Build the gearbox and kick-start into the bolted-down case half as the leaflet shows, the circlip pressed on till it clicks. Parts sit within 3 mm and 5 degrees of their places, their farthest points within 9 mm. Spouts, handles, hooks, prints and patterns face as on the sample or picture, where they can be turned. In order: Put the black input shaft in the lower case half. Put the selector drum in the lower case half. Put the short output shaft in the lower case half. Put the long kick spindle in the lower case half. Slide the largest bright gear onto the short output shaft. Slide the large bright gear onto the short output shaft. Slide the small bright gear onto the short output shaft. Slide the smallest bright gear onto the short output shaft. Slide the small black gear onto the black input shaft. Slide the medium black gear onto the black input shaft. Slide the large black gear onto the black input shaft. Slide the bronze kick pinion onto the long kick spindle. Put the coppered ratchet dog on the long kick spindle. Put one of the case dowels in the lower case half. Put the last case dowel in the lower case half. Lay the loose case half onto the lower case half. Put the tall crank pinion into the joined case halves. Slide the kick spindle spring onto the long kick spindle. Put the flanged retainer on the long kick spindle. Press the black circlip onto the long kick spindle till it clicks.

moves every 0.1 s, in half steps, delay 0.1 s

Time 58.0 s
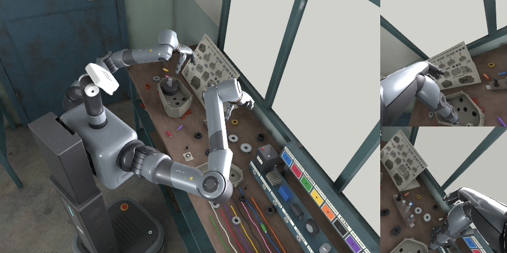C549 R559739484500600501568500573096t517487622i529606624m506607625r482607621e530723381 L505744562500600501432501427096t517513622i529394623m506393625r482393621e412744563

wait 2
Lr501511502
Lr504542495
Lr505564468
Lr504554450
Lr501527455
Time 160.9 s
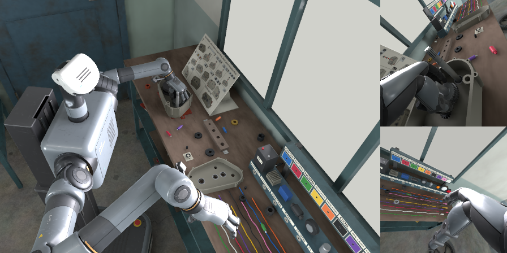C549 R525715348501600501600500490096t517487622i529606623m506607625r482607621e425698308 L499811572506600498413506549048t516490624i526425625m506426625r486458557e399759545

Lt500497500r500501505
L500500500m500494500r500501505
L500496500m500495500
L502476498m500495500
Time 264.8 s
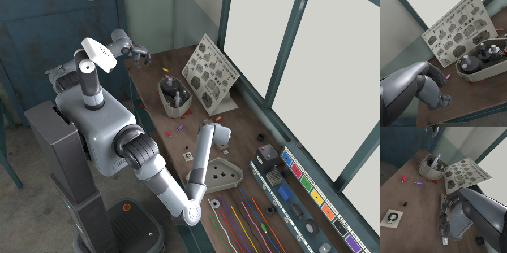C549 R535799499499599511489489599000t517534607i525554609m506545564r486543557e511775390 L447778607501600501417501445032t517477624i526429625m506429625r487460567e354754546

R433478581500468502500t502507497i500493496r500500499
R433478581502470500500t502506497i500494496m500500499
R435476582502470500500t502505498i500495497
R435476580500468500500t502506497i500494496
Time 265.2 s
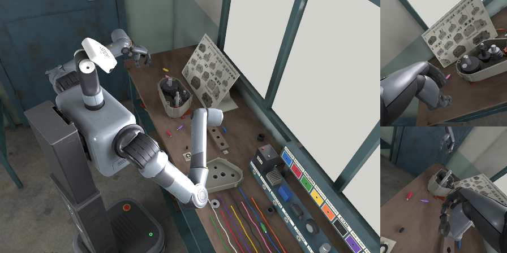C549 R520794517496599511466489593000t517534607i525554609m506545564r486543556e517775409 L447778607501600501417501445032t517477624i526429625m506429625r487460567e354754546

R433478581500470500500t502507497i500493496
R433478583502470502500t502508497
R433476583502470502500i500492495
R433478583502470500500
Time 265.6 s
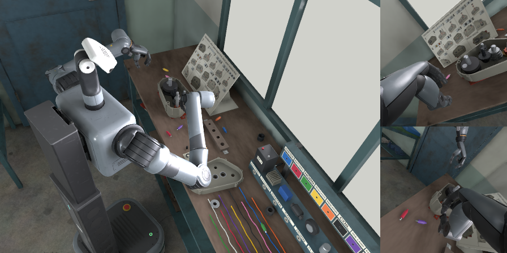C549 R505789535493599509445488583000t517534607i525554609m506545563r486543556e519770430 L447778607501600501417501445032t517477624i526429625m506429625r487460567e354754546

R433484581502468500500
R433498581502468500500
R435518580500470500500
R445536565500476500500e474466572
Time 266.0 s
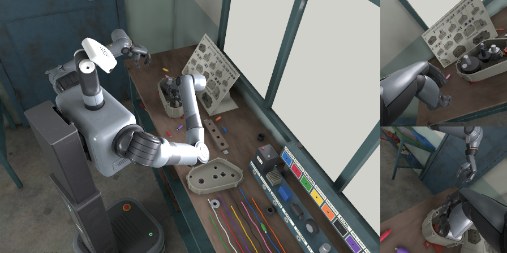C549 R490788554492599507426489567000t517534607i525554609m506545563r486543556e515762452 L447778607501600501417501445032t517477624i526429625m506429625r487460567e354754546

R465550543502486500500e493468541
R485550522502494502500e502480518
R497536506502498502500
R500520500t502507497i500493496
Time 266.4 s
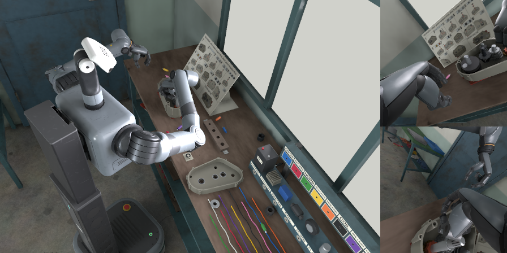C549 R483798562490599506420489559000t517534607i525554609m506545563r486543556e513758459 L447778608501600501417501445032t517477624i526429625m506429625r487460567e354754546

R502508500t501504498i499495497
R500504500t501503499i500496498m500500501r500500501
hold
hold
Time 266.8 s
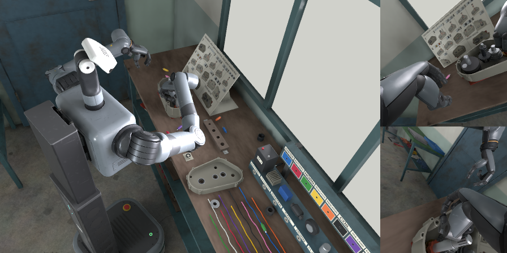C549 R483800562491599507420488559000t517534607i525554609m506545563r486543556e513758458 L447778607501600501417501445032t517477624i526429625m506429625r487460567e354754546

Rm500500501r500499501
hold
hold
R506512499t502504498
R512524497m500500499r500501499
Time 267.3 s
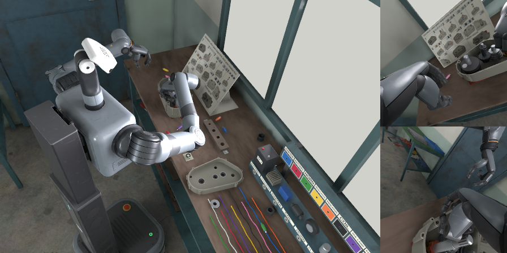C549 R483801562491599507420488559000t517534608i525554609m506545565r487542558e513758458 L447778607501600501417501445032t517477624i526429625m506429625r487460567e354754546

R508522497i500495497
R504514500t501505498
R500508502
R498504502
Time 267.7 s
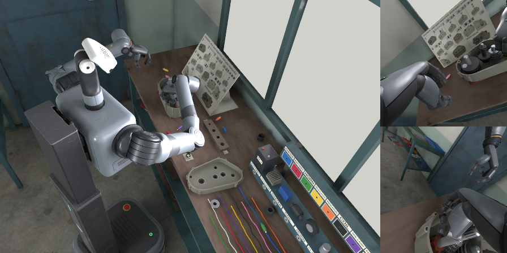C549 R485804562490599507420488559000t517534607i525554609m506545564r486543557e512759458 L447778607501600501417501445032t517477624i526429625m506429625r487460567e354754546

R498504502
R500506502
hold
Rt501506498i499494497
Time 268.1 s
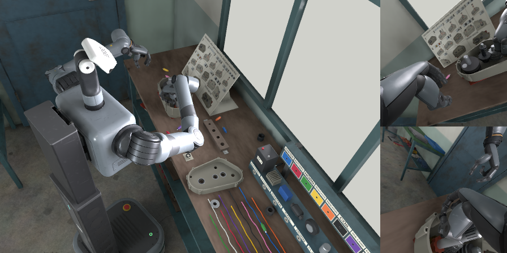C549 R484805562490599507420488559000t517534607i525554609m506545564r486543557e512759459 L447778607501600501417501445032t517477624i526429625m506429625r487460567e354754546

Rt502507497i500493496
Rt502508497
Ri500492496
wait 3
R502504498
R500504498
R500506498
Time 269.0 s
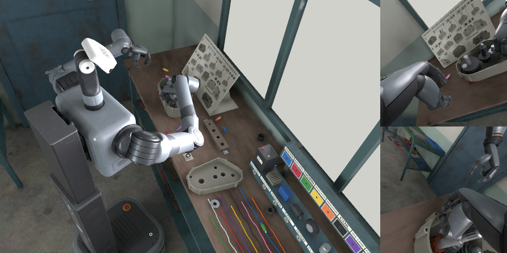C549 R484805562490599507420488559000t517534607i525554609m506545564r486543557e512759458 L447778607501600501417501445032t517477624i526429625m506429625r487460567e354754546

hold
R502508500
hold
R504510500
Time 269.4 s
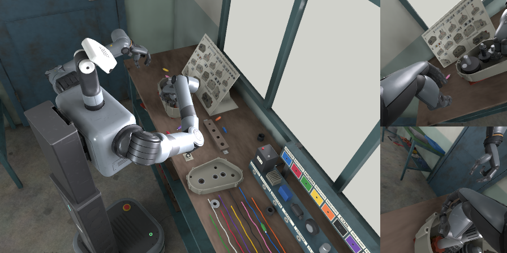C549 R484805562490599507420488559000t517534607i525554609m506545564r486543557e512759458 L447778607501600501417501445032t517477624i526429625m506429625r487460567e354754546

R502510500
R500510500
R500512500
R502514500
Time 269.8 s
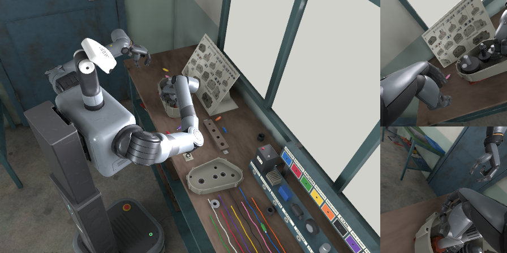C549 R484806562491599507420488559000t517534607i525554609m506545564r486543557e511760459 L447778607501600501417501445032t517477624i526429625m506429625r487460567e354754546

hold
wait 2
R502504500t501504499i500496498
R502502500t500499500i500499500
R502500500i500501500
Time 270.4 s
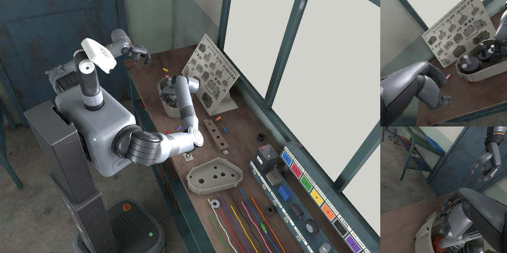C549 R484806562491599507420488559000t517534607i525554609m506545564r486543557e511760458 L447778607501600501417501445032t517477624i526429625m506429625r487460567e354754546

R502496500500500498500t500498500i500502500
R500484500495500493500t500498500i500503500
R498476502490500487500t500497500i500503500
R498482502491500491500t500499500
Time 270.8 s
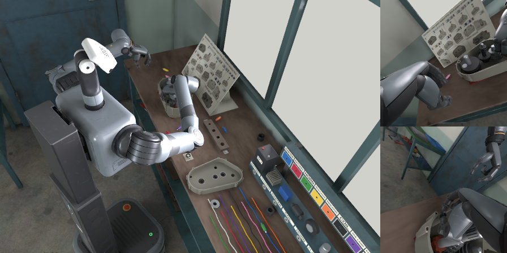C549 R484804562494600504420493559003t517532607i525557609m506545564r486543557e512757460 L447778607501600501417501445032t517477624i526429625m506429625r487460567e354754546

Rt500501500i500504499m500499505r500498504
R500498500500500500500m500498507r500499505
Ri500502500m500499509r500499505
Rt500503500i500497500m500500507r500499507
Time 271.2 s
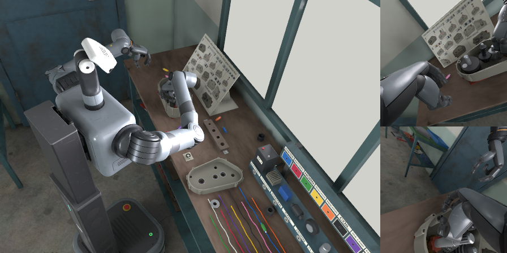C549 R484802562497600502419497559004t517532607i525561608m506543569r487542560e512756461 L447778608501600501417501445032t517477624i526429625m506429625r487460567e354754546

Rt500505501i499496501m500501505
R498500500i499495500
Ri499495500
R500502498t500503500i499495500
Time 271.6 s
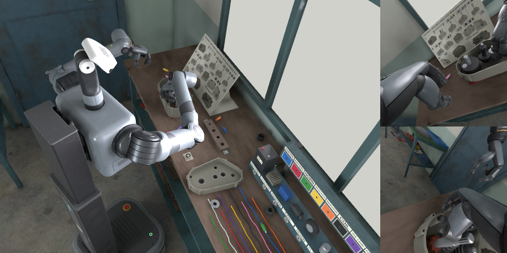C549 R484802562497600502419497559000t517536608i525556609m506544575r487540566e512756461 L447778607501600501417501445032t517477624i526429625m506429625r487460567e354754546

R500506498t500503500i499495500
R498510498t500504500
R498510500t500504500
R502514500
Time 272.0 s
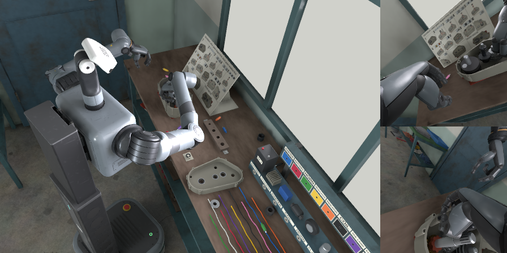C549 R484803562497600502419496559000t517540607i524551609m506544575r487540566e512757461 L447778607501600501417501445032t517477624i526429625m506429625r487460567e354754546

R504516502t501504497i500493496m500500499r500500499
R504520502t502510494i499487492m500500497r500500497
R502522502t503515490i499483487
R500522500t503516491i499484488m500500497r500500497
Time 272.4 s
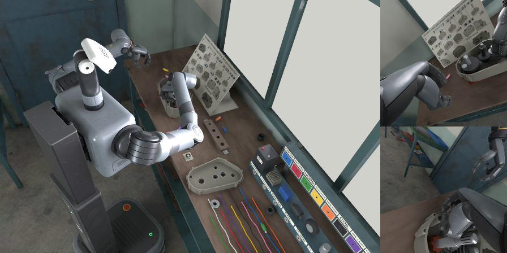C549 R484804562497600502419496559000t517541606i524549608m506544573r487541565e511757461 L447778607501600501417501445032t517477624i526429625m506429625r487460567e354754546

R500522496m500500497r500500497
R502522496i499486490m500500497
R502524496m500500497r500500497
R504526498t504514493m500500497r500500497
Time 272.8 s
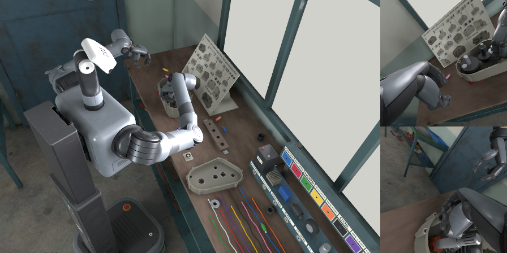C549 R484805563497600503419496559000t516541605i524549607m506544570r487541561e511757461 L447778607501600501417501445032t517477624i526429625m506429625r487460567e354754546

Rm500500497
Rm500500497r500501497
Rm500500497
Rm500500497
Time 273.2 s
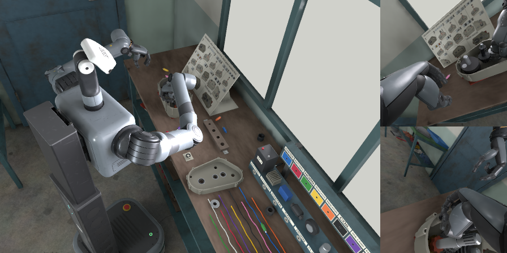C549 R484805563497600503419496559000t516541605i524549607m506544566r487541558e511757461 L447778607501600501417501445032t517477624i526429625m506429625r487460567e354754546

Rr500501499
R504516498t503508496i499492494m500500502r500500502
R504504498t502496501i501505500m500500506r500499505
R502492498t501488503i501514502m500498508r500497507
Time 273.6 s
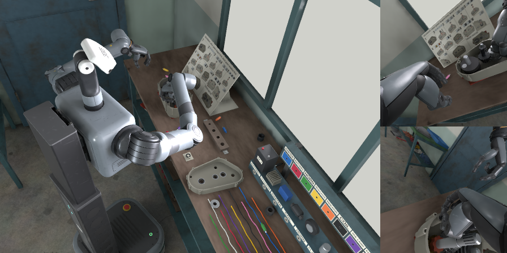C549 R484805562497600502419497559000t516541605i524549607m506544565r487542558e511757461 L447778607501600501417501445032t517477624i526429625m506429625r487460567e354754546

R502480498t501487503i501515502m500499508r500498507
R500480498m500501506r500500505
Rr500501503
hold
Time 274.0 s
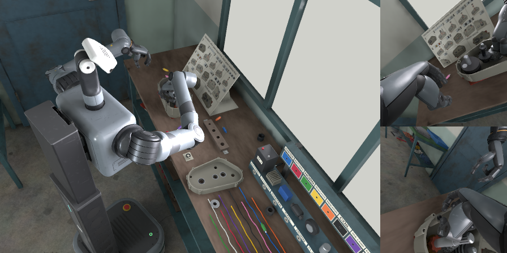C549 R484802562497600502419497559008t517529608i525564609m506543574r487540566e512756461 L447778607501600501417501445032t517477624i526429625m506429625r487460567e354754546

hold
hold
R500500500
hold
